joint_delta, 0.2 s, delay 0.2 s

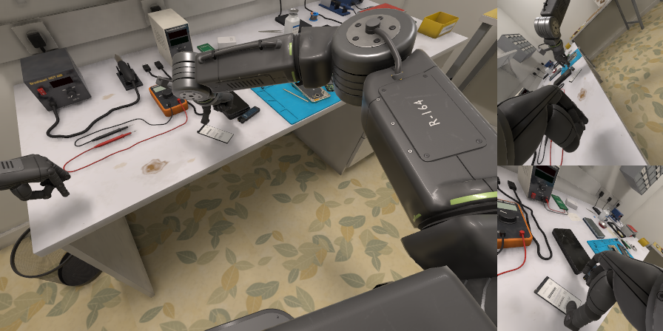R joints 99 16 -112 80 64 -79 114, 628 -76 71, 7 8 -99, 74 -67 0, 34, tips 13 7 94, 12 71 94, 5 37 62, -9 34 55, -18 33 50. L joints 86 77 -94 109 119 -47 -48, 470 260 83, 6 -14 -99, -42 90 -15, 0, tips 17 -37 67, 15 -40 105, 5 -36 62, -8 -34 55, -18 -32 50. Torso joints 591. Base. Head -17 52. Camera 125 -20 494, 59 -18 -79, -29 -96 0

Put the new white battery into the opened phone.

R479461417468505570554491t500509497i501493498m500500499r500500498l501500498 L501500500501500499501500t500500500i500501499m500500500r500500500l499500501 B500500500 E499500
